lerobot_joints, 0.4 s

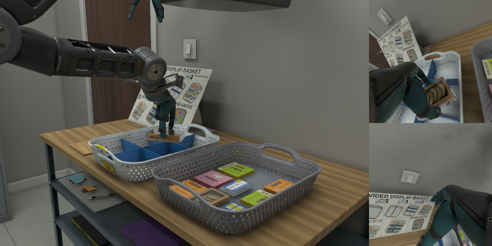R joints 122 12 -129 77 -59 104 -7, 543 -148 463, 9 2 -100, -54 -84 -7, 96, tips 15 -12 123, 21 106 124, 4 106 125, -13 107 122. L joints 14 52 -89 135 -9 -53 41, 164 48 119, 0 1 -100, -56 83 1, 36, tips 15 -13 124, 15 -82 125, 6 -44 63, -10 -43 56. Torso joints 590. Base. Camera -530 591 367, 73 -64 -25, -66 -75 0
{"right_j1.pos": 121.9, "right_j2.pos": 11.8, "right_j3.pos": -128.6, "right_j4.pos": 77.5, "right_j5.pos": -58.8, "right_j6.pos": 103.6, "right_j7.pos": -7.3, "right_grip.pos": 100, "right_thumb_x.pos": 14.9, "right_thumb_y.pos": -12.0, "right_thumb_z.pos": 123.1, "right_index_x.pos": 21.1, "right_index_y.pos": 105.6, "right_index_z.pos": 124.2, "right_middle_x.pos": 3.9, "right_middle_y.pos": 106.3, "right_middle_z.pos": 125.3, "right_ring_x.pos": -12.6, "right_ring_y.pos": 106.7, "right_ring_z.pos": 121.6, "left_j1.pos": 14.3, "left_j2.pos": 52.2, "left_j3.pos": -89.3, "left_j4.pos": 134.8, "left_j5.pos": -8.6, "left_j6.pos": -53.1, "left_j7.pos": 40.9, "left_grip.pos": 37, "left_thumb_x.pos": 15.4, "left_thumb_y.pos": -12.8, "left_thumb_z.pos": 124.3, "left_index_x.pos": 14.7, "left_index_y.pos": -82.3, "left_index_z.pos": 125.4, "left_middle_x.pos": 6.2, "left_middle_y.pos": -44.5, "left_middle_z.pos": 63.1, "left_ring_x.pos": -10.0, "left_ring_y.pos": -42.6, "left_ring_z.pos": 56.1, "t1.pos": 590.0, "forward.pos": 0.0, "left.pos": 0.0, "turn_left.pos": 0.0}

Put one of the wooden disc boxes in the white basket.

{"right_j1.pos": 121.9, "right_j2.pos": 11.8, "right_j3.pos": -128.6, "right_j4.pos": 77.5, "right_j5.pos": -58.8, "right_j6.pos": 103.6, "right_j7.pos": -7.3, "right_grip.pos": 100, "right_thumb_x.pos": 14.9, "right_thumb_y.pos": -12.0, "right_thumb_z.pos": 123.1, "right_index_x.pos": 21.1, "right_index_y.pos": 105.6, "right_index_z.pos": 124.3, "right_middle_x.pos": 3.9, "right_middle_y.pos": 106.3, "right_middle_z.pos": 125.3, "right_ring_x.pos": -12.6, "right_ring_y.pos": 106.7, "right_ring_z.pos": 121.6, "left_j1.pos": 38.2, "left_j2.pos": 59.4, "left_j3.pos": -96.4, "left_j4.pos": 129.4, "left_j5.pos": 26.5, "left_j6.pos": -35.4, "left_j7.pos": 13.5, "left_grip.pos": 21, "left_thumb_x.pos": 15.7, "left_thumb_y.pos": -26.2, "left_thumb_z.pos": 123.1, "left_index_x.pos": 16.2, "left_index_y.pos": -67.1, "left_index_z.pos": 123.4, "left_middle_x.pos": 6.2, "left_middle_y.pos": -44.5, "left_middle_z.pos": 63.1, "left_ring_x.pos": -10.0, "left_ring_y.pos": -42.6, "left_ring_z.pos": 56.0, "t1.pos": 589.9, "forward.pos": -0.2, "left.pos": 0.0, "turn_left.pos": 0.0}
